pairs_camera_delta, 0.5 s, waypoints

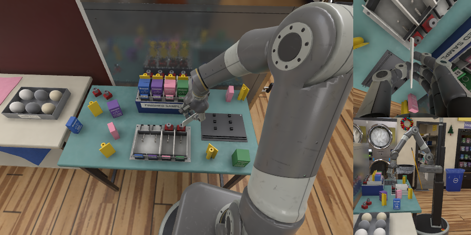R 85 -14 863, -4 46 89, -59 -73 35, 0, tips 0 -13 176, 30 8 178, 0 9 178, -30 10 178. Base. Head 15 56. Camera 1704, 0 -56 -83

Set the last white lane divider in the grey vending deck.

position x=-152 y=+55 z=-38 rotation rx=+0.9 ry=-17.6 rz=-28.1 thumb thumb_x=+0 thumb_y=+14 thumb_z=-6 index index_x=+0 index_y=-8 index_z=-4 middle middle_x=+0 middle_y=-6 middle_z=-2 ring ring_x=+0 ring_y=-6 ring_z=-3 | base forward=+0 left=+0 turn_left=+0.0
